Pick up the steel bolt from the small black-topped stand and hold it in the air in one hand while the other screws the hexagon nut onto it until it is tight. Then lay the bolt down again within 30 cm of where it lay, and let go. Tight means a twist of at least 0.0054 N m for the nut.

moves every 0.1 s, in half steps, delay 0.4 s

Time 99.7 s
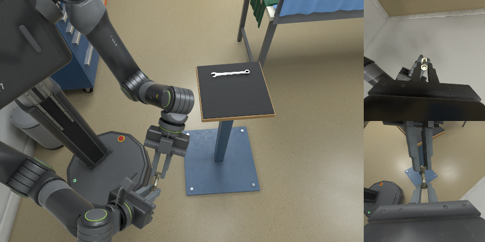C559 R471669296542571556586489450016e388652302 L474660303470569434595519477016e450661386

L498498501471568436500
L497500499466576427500
L496500500465578426500
L496498500465578426500
L498498501465578426500
L498498501465580426500
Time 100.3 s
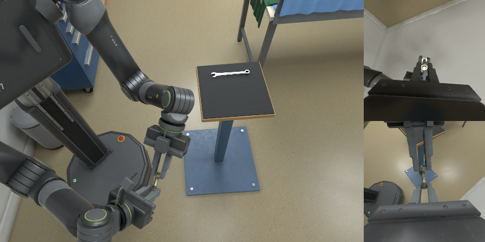C559 R471669296542571556586489449016e388652302 L474660303470569435588493452016e450660385

L498500501465580426500
L496500500465578426500
L496500500466578427500
L496498502465580426500
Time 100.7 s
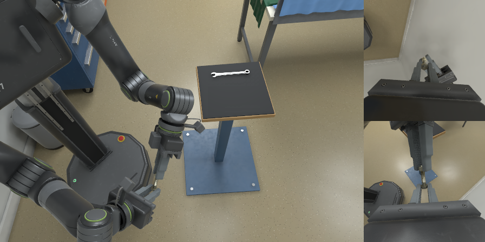C559 R471669296542571556586489450016e388652302 L474660302470569435528441424016e449660385

L498498501465580426500
R498498501 L498500501466578427500
L496500502466578427500
L496500502465578426500
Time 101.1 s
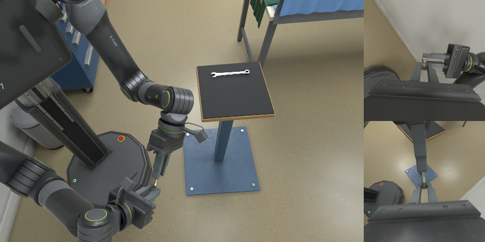C559 R471669296542572556586489450016e388652302 L474660302470569434448431450016e449661385

L496498500465580426500
L497498499467580425500
L498498501465580426500
L498500501466578427500
